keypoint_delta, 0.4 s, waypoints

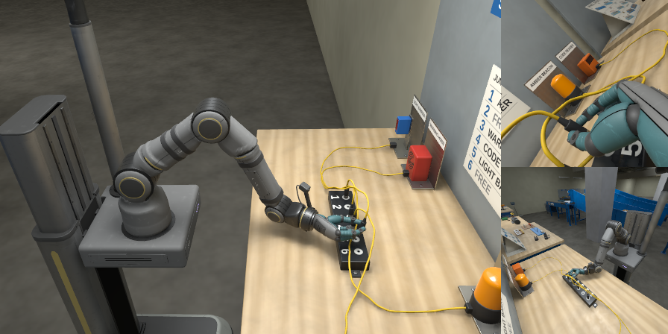R 249 697 771, 99 0 12, 12 9 -99, 3, tips 13 29 104, 13 52 105, 6 37 55. Base. Camera 773, -2 55 83, 100 4 0

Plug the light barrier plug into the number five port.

R495518499501500495500499504t501503499i500497499m500500500 B500500500
